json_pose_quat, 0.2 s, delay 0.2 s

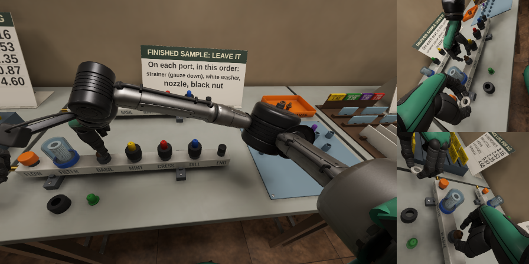R 465 117 93, 0 0 -100, 82 57 0, 13, tips 15 27 124, 15 66 126, 7 43 74, -10 40 66, -22 39 59. L 416 296 116, 0 -1 -100, -54 84 -1, 18, tips 15 -29 124, 24 -63 125, 6 -62 125, -10 -42 57, -22 -41 52. Base. Head -19 36. Camera 149 -28 408, 67 -26 -69, -32 -95 5
{"right": {"position": [0.465, 0.117, 0.093], "rotation": [0.002, -0.463, -0.886, 0.000], "gripper": 0.013, "thumb": [0.015, 0.027, 0.124], "index": [0.015, 0.066, 0.126], "middle": [0.007, 0.043, 0.074], "ring": [-0.010, 0.040, 0.066], "little": [-0.022, 0.039, 0.059]}, "left": {"position": [0.416, 0.296, 0.116], "rotation": [0.004, 0.280, -0.960, 0.006], "gripper": 0.018, "thumb": [0.015, -0.029, 0.124], "index": [0.024, -0.063, 0.125], "middle": [0.006, -0.062, 0.125], "ring": [-0.010, -0.042, 0.057], "little": [-0.022, -0.041, 0.052]}, "base": [0.000, 0.000, 0.000], "head": [-0.330, 0.620]}

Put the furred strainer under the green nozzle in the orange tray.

{"right": {"gripper": 0.003, "thumb": [0.015, 0.033, 0.124], "index": [0.017, 0.057, 0.126], "middle": [0.007, 0.044, 0.074], "little": [-0.022, 0.040, 0.059]}, "left": {"gripper": 0.003, "thumb": [0.015, -0.035, 0.122], "index": [0.023, -0.060, 0.124], "middle": [0.006, -0.060, 0.124], "ring": [-0.011, -0.042, 0.057], "little": [-0.021, -0.041, 0.052]}}
